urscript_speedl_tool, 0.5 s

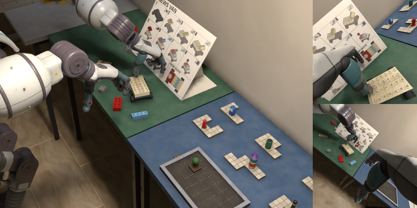R -155 856 966, 0 100 0, 75 0 66, 119, tips 21 -14 152, 30 130 154, 6 130 155. L -10 1035 1337, -2 100 0, -95 -2 -30, 65, tips 19 1 152, 21 -113 155, 9 -55 93. Camera 1103, 1 67 74, 100 -2 0

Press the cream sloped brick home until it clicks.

speedl(in_tool([0.000, 0.000, 0.000, 0.00, 0.00, 0.00]), a=5) # right
rq_move(0) # right
set_thumb([0.000, 0.000, 0.000]) # right
set_index([0.000, 0.000, 0.000]) # right
set_middle([0.000, 0.000, 0.000]) # right
speedl(in_tool([0.000, -0.002, 0.008, 0.00, 0.00, 0.00]), a=5) # left
rq_move(149) # left
set_thumb([0.006, -0.008, 0.002]) # left
set_index([0.000, 0.000, 0.000]) # left
set_middle([0.000, 0.000, 0.000]) # left
